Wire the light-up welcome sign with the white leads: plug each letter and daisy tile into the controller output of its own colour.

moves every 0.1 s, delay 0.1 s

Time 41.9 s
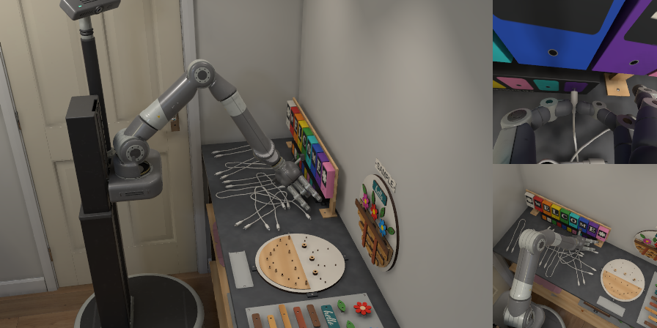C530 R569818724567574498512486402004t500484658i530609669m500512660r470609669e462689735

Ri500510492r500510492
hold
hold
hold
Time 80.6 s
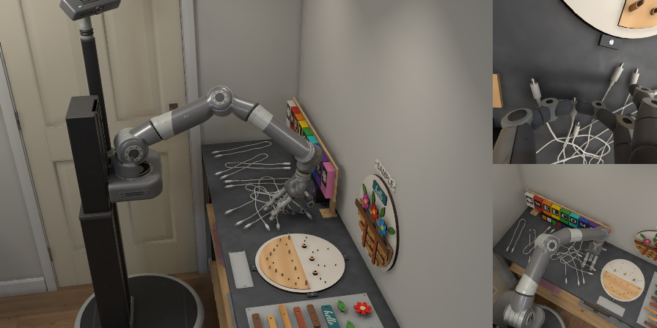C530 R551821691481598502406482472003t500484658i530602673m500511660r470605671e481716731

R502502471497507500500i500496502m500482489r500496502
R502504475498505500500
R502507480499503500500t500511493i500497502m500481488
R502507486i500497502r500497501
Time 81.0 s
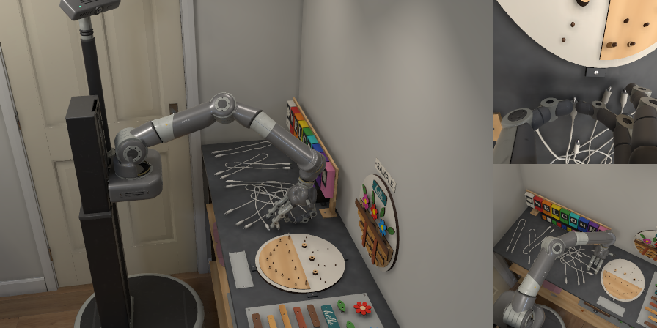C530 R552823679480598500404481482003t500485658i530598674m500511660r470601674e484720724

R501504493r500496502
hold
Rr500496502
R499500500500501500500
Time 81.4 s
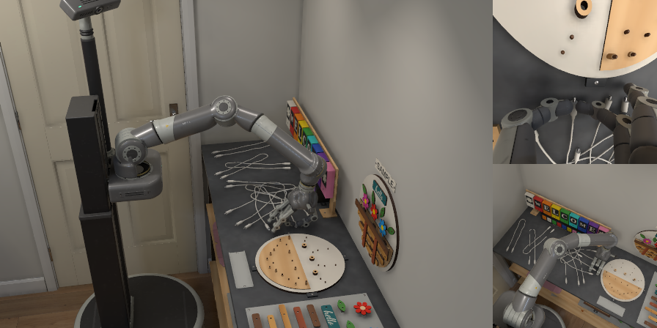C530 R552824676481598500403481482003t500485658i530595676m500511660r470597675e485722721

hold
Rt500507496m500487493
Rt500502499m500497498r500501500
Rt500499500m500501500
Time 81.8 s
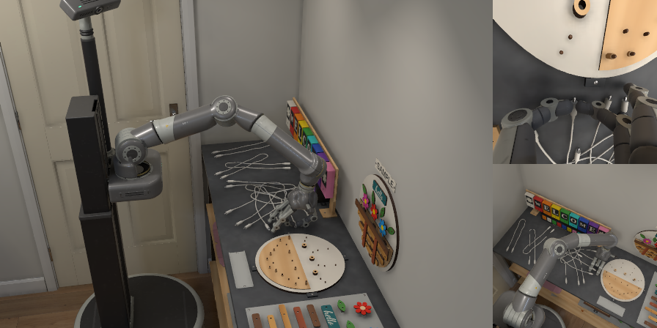C530 R552824676481598500403481483003t500485658i530595676m500511660r470595676e485722721

R501500501t500497500m500502500
Rt500496500m500503500
Rt500494500i500505497m500507500r500505497
Rt500494500i500517491m500508500r500514492
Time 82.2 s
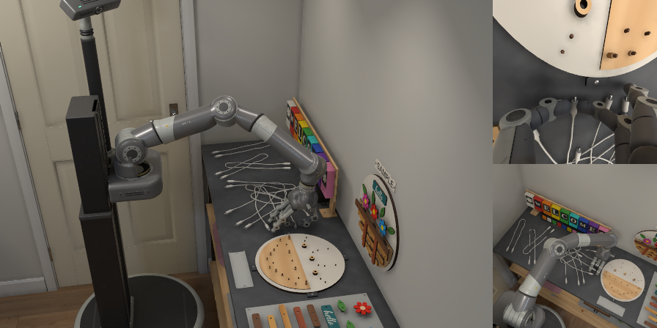C530 R552824676480598500403481483009t500482658i530595676m500514660r470597676e485722721

R499499500t500496500i500517490r500520487
Ri500516490r500520486
Ri500514490r500514490
Ri500511491r500509493
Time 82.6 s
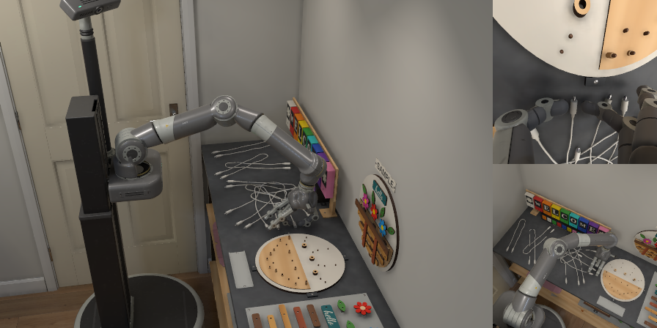C530 R552824676481598500403481483020t500477658i530617664m500521661r470620661e485722722

Ri500507494
R500497500r500502498
R500487500i500502498
R500476501
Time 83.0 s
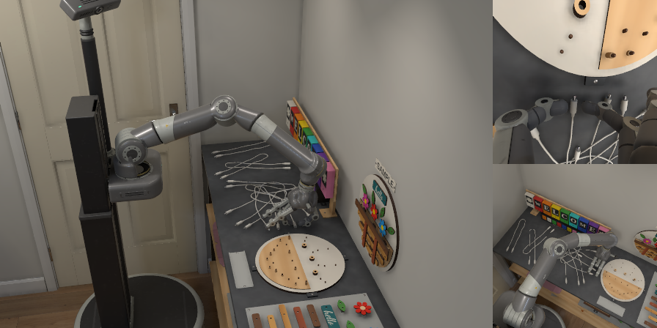C530 R552822676481598500403481483021t500477658i530623658m500521661r470624658e485720722

R499471504498499500500i500501499
R498471510496499499500
R495473521493499498500
R492477531489499497500
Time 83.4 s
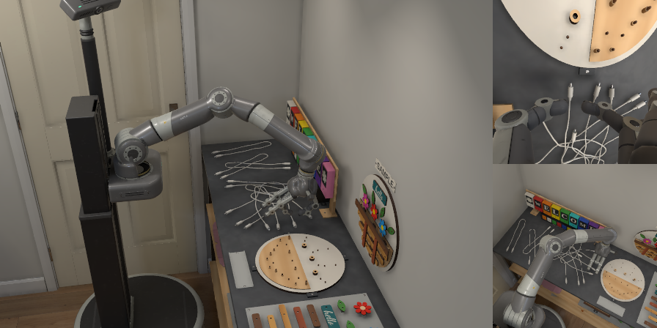C530 R551811679482598496403482483021t500477658i530624657m500521661r470624657e482715725

R490483539485499496500e472481552
R489489545483499495500
R488492547483499495500
R488494549482498496500
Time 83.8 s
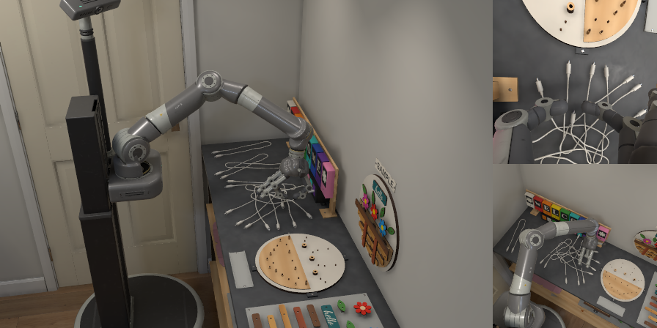C530 R547803699490595471402486485021t500477658i530624657m500521661r470624657e466706753

R488496549481498496500
R488498548481499496500
R489503543483500496500
R492511531487500497500
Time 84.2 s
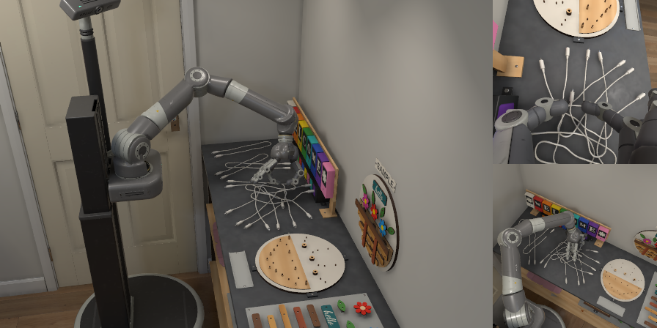C530 R542802719497584447401489487021t500477658i530625657m500521661r470624657e451715777

R496520517491499498500
R499528503
R500527497499500500500
R500514496
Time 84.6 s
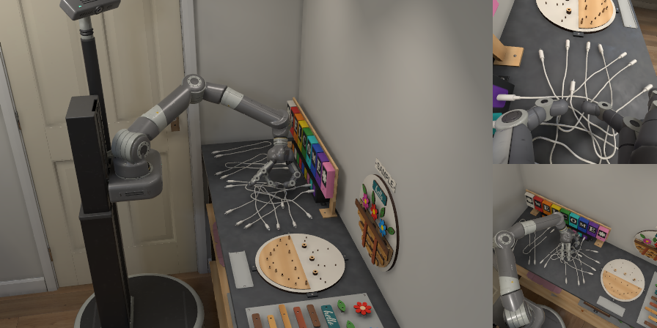C530 R541811723499580440401489488021t500477658i530624657m500521661r470624657e449724782

R500503499500500500500
hold
R500500500
R500503496500502500500
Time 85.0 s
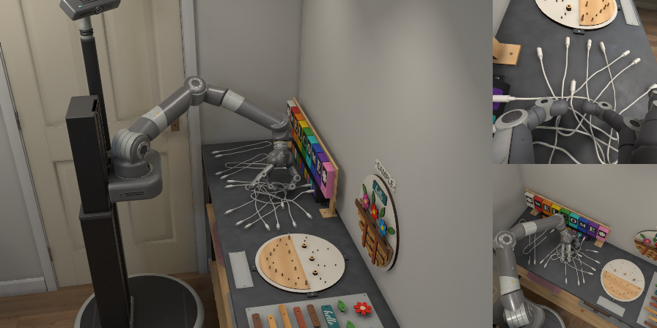C530 R541814723499579439401489488021t500477658i530625657m500521661r470624657e450726782

R502511487500506500500
R503517481500508500500
R503519481500507500500
R502517487500505500500
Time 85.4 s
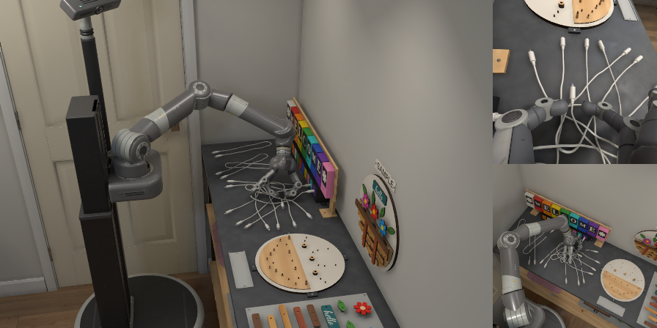C530 R542819717494579439401489497021t500477658i530625657m500521661r470624657e454730780

R500516492500504500500
R500512497
R500506498
hold
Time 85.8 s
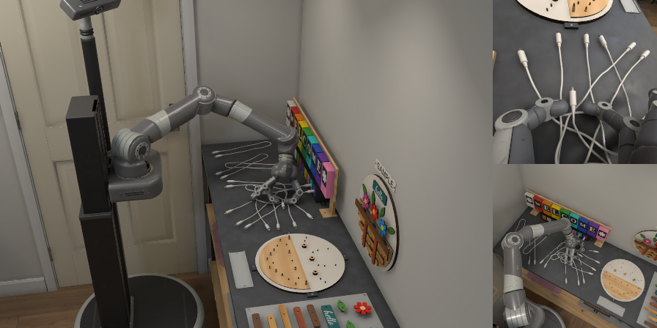C530 R542824714491579440401490501020t500477657i530625657m500521661r470625657e458735778

hold
hold
hold
Rt500504501m500494499
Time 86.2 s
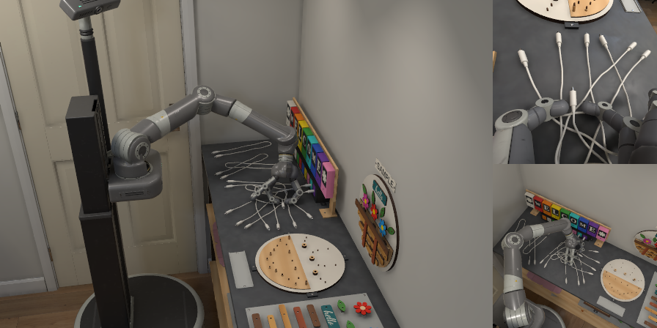C530 R542824714491579440401490501020t500478657i530625657m500521661r470625656e458735778

hold
hold
Rt500498500m500495500
Rm500496500
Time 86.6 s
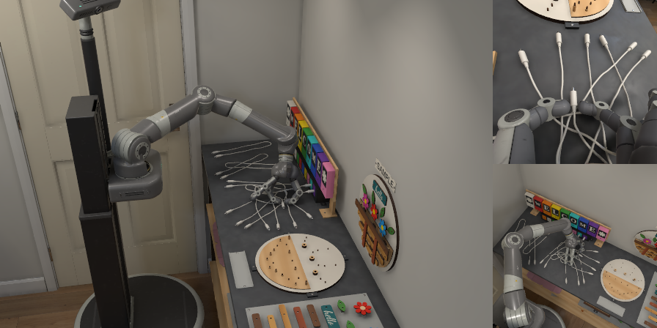C530 R542824714491579440401490501012t500480657i530625657m500515660r470625656e458735778

R498503500m500496501
Rt500498501m500495500
Rm500495500
Rm500495500
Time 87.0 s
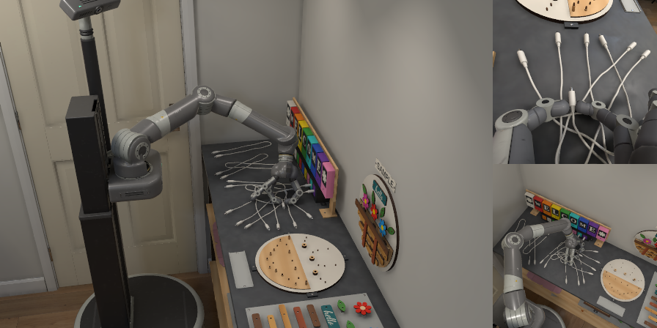C530 R542824714491579440401490501007t500479656i530625657m500509660r470625656e459735778

Rm500495500
Rt500504500i500499501m500495497r500498502
Ri500496503m500495497r500496504
R500501500t500505500i500495504r500495505
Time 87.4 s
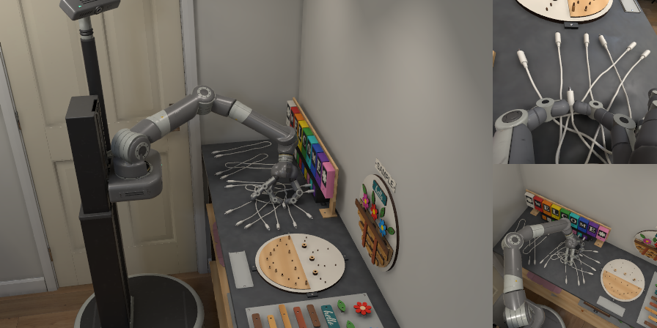C530 R542824714491579440401490501005t500479657i530624657m500507660r470625657e458735778

R500497500t500505499i500495504m500494497r500495504
R500493500t500506498i500497503m500493496
R500489499i500497503m500492496r500497503
R499488499t500507497i500496503m500491495r500495504
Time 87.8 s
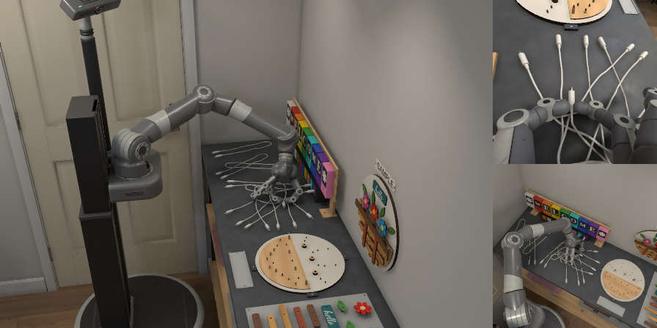C530 R542822714491579440401489501004t500480658i530619662m500507661r470620661e458733778

R500488499i500496503m500490494r500494504
R500490500t500507497i500496503m500489494r500497502
R500494500t500508496m500488493r500497502
R500498500
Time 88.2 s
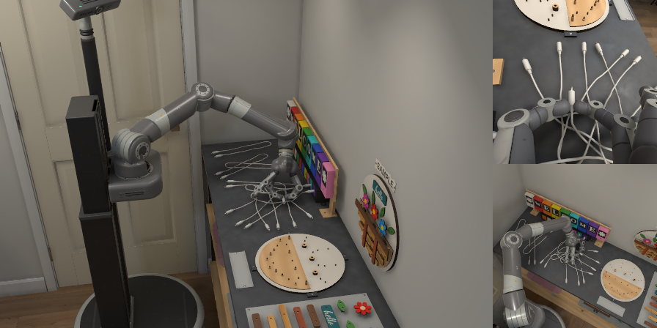C530 R542818714491579440401489501004t500480658i530614665m500507661r470615665e457731778

Rt500509496i500498501m500487492r500497502
hold
R500501500t500510495i500498502m500485491r500497502
R500505500
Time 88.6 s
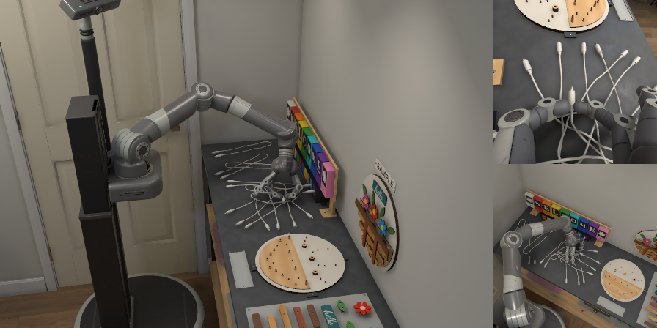C530 R542818714491579440401489501004t500481659i530612667m500508661r470612667e457731778

R500510500t500510494i500497502m500484489r500497502
R500511500t500511494i500499500m500483489
R500511500
R500511500t500512493i500498501m500482487r500498501
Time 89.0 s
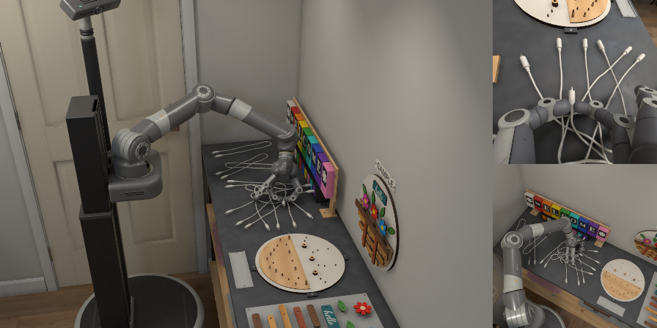C530 R542821714491579440401489501004t500481659i530610668m500508661r470610668e458733778

R499510500t500513493i500497502m500480487r500498502
hold
Rt500514492i500497502m500479486r500495503
Rt500515492m500478485r500496502
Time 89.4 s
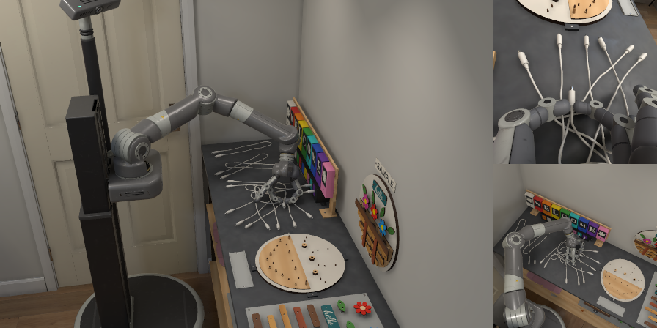C530 R542823714488579440401486501003t500481659i530607670m500508661r470610668e460734776

hold
R499505501500500496500t500516491i500498501m500476484r500494504
Rt500516490i500497501m500475482
hold
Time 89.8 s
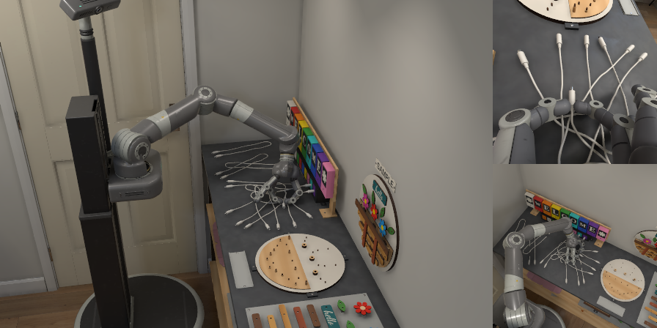C530 R542823714488580441401486501003t500481659i530605671m500508662r470610668e460734776

R499504499499501497500t500518489i500498501m500474481r500492504
R498503494499501500500
R498501490499500502500i500498501m500472480r500492505
R498500488499499501500
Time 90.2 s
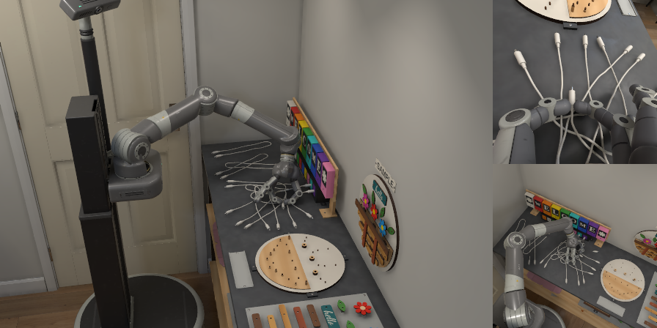C530 R541824712486579441401483502003t500481659i530603672m500508662r470607669e461734775

R498501488t500519488i500497502m500471478r500495503
R498503490500500497500t500520487m500470477r500494503
R498504492500500496500
R499504494t500521486i500498501m500469475r500492504
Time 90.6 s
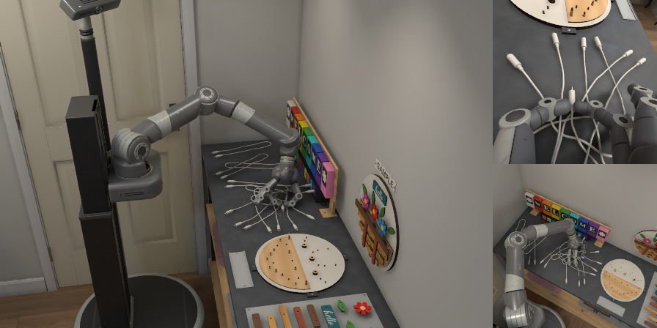C530 R541824708486579441401484502003t500481660i530600674m500507662r470606670e462734774

R499505496499499497500
Rt500522486i500497501m500468474r500493504
R499504497
Ri500499500r500494503
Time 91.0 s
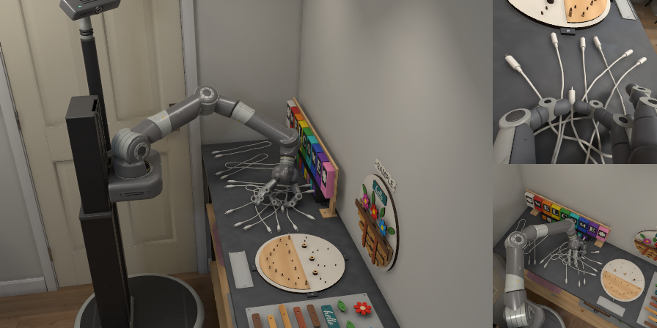C530 R540824708485579441401484502003t500481660i530597675m500508662r470606670e462734774

Rt500514490i500509495m500480484r500502499
Rt500503496i500520488m500501494r500510494
Rt500496498m500513497r500517488
Rt500495499i500519486m500514498r500516488
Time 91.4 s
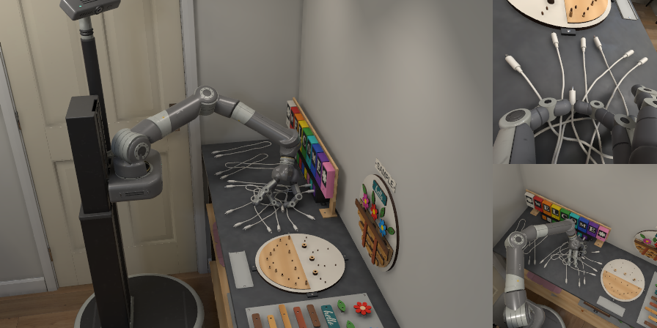C530 R541824707486579441401484502004t500482658i530610668m500510660r470613666e462734774

R499502500t500493501i500512491m500512501r500512490
Rt500494502i500507495m500505501r500504496
Rt500494502i500503498m500500501r500499500
hold
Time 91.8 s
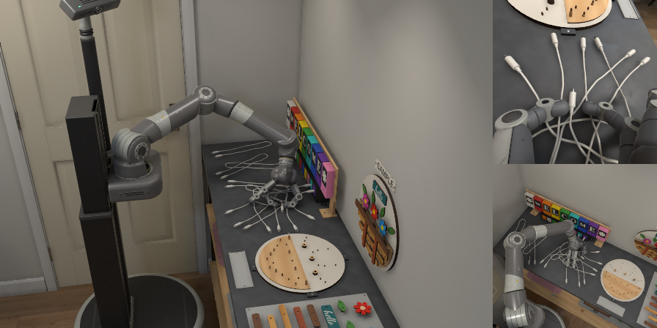C530 R540824707488579440401486501020t500478656i530625657m500522660r470625656e461734776

Rt500494502m500499500
R501501500t500495503
Rr500500501
Rt500496503
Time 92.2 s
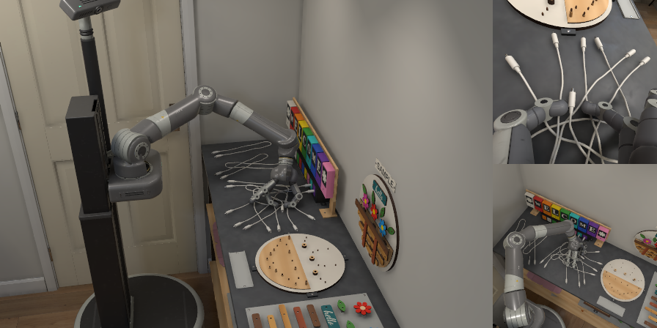C530 R540824707488579440401487501021t500476657i530625657m500521660r470625656e460734776

Rt500496503r500500501
hold
R501502500500501500500t500497503
R501502500500503498500
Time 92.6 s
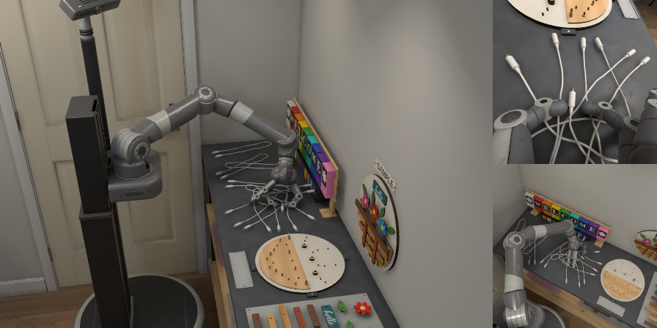C530 R540824708488579440401487502021t500476657i530625657m500521660r470624658e460734776

R502502501500504497500t500497503
R502502501500503498500
R501502500
Rr500502498
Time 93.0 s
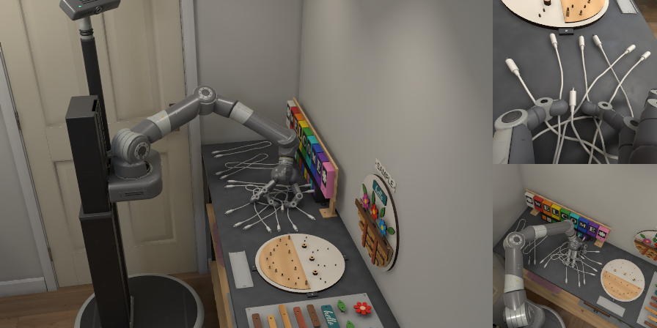C530 R541824708489580441401490506021t500476658i530625657m500521660r470623658e460734776

hold
Rt500503501m500495500
Rt500505500r500501499
Rm500495500
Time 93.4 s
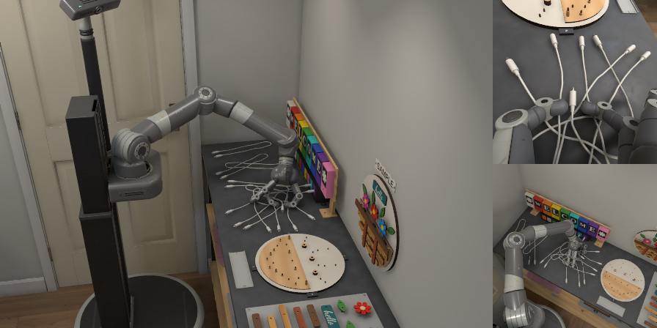C530 R541824708489580441401490506018t500477658i530625657m500519660r470623658e460734776

Rt500504500m500495500
Rt500504500m500495500
R499502500t500504500m500495500
Rt500504500m500495500
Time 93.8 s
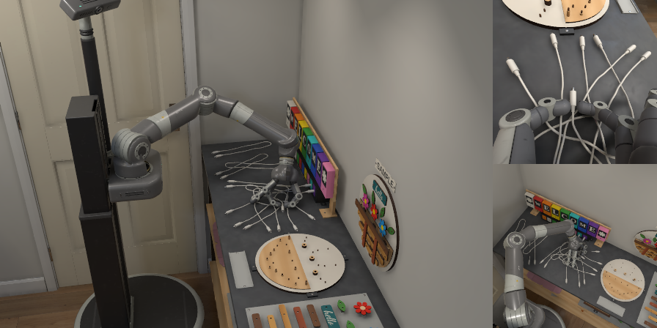C530 R541824708489580441401490506007t500482658i530625657m500512660r470623659e460734776

Rt500505500m500495500
Rt500501499m500499499
Rt500504498i500498502m500494497r500500499
R499501500i500497503r500499501
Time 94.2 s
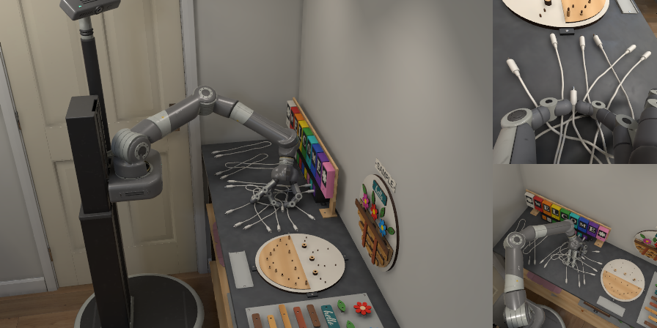C530 R541824708489580441401490506004t500483658i530625657m500511661r470622659e460734776

R499496500t500504498i500497503m500493497r500499501
R499492500t500505497i500497502m500493496r500499501
R500489500i500497502m500492496r500499501
R500488500t500506497m500491495
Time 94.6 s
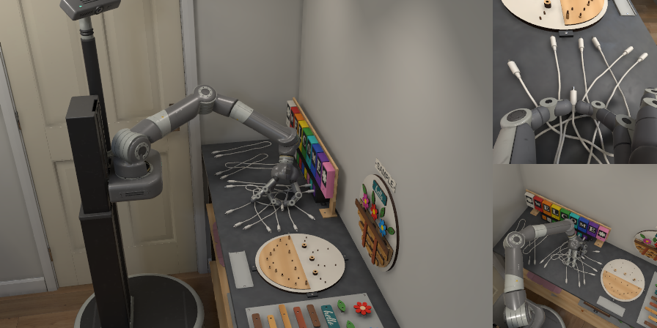C530 R541822708488580441401490506004t500483659i530619662m500510661r470621660e460733776

R500488500
R500489499t500507496i500503497m500490494r500498501
R500494499
Rt500508495i500504497m500488493r500499501
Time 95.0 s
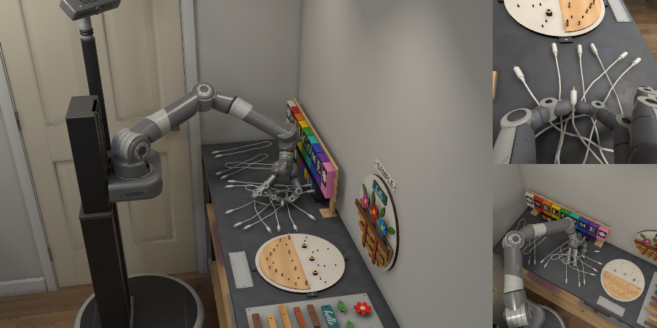C530 R541817708489580441401490506004t500483659i530613666m500510661r470618662e459730776

Rr500494504
Rt500509495i500504497m500487492r500494504
R499498502500497500500m500486492r500497502
R497494509500487500500t500510494m500485491r500497502
